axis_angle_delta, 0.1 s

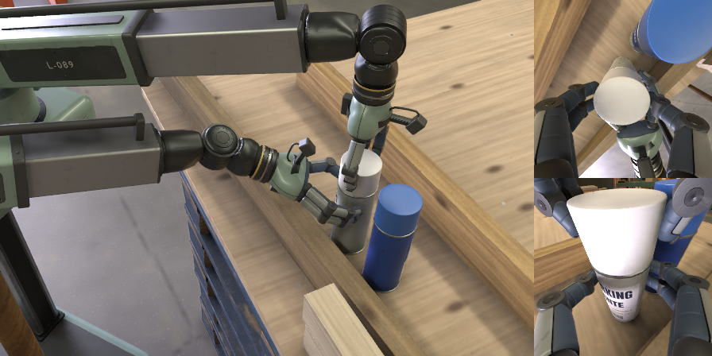R 641 347 117, 87 33 -37, 36 -93 0, 58, tips 0 -38 145, 12 37 146, -12 37 146. L 647 348 187, 0 0 -100, 0 -100 0, 58, tips 0 37 145, 12 -38 146, -12 -38 146. Camera 813 -320 833, -32 63 -71, 89 46 1

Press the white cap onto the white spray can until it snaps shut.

right position: 0.1 0.0 0.0; gripper: 4.3; thumb: 0.0 2.1 -0.4; index: 0.0 -1.7 -0.3; middle: 0.0 -1.7 -0.3
left position: 0.0 0.0 0.4; rotation: 0.38 0.91 0.20 0.2; gripper: 4.3; thumb: 0.0 -3.0 -0.9; index: 0.0 2.4 -0.5; middle: 0.0 2.4 -0.5
